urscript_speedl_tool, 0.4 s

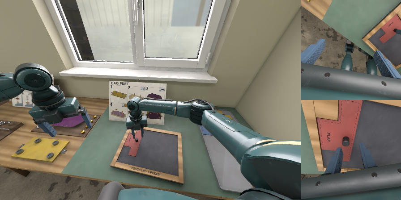R -72 516 354, 3 98 -19, 98 1 18, 38. L -299 312 244, 0 100 0, 95 0 31, 110. Base. Head -18 36. Camera 586, 0 59 81, 100 0 0

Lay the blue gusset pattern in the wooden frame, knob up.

speedl(in_tool([0.008, 0.221, -0.025, -0.03, 0.28, -0.26]), a=5) # right
rq_move(168) # right
speedl(in_tool([0.000, 0.000, 0.000, 0.00, 0.00, 0.00]), a=5) # left
rq_move(0) # left
set_base([0.000, 0.000, 0.000])
set_head([0.00, 0.00])
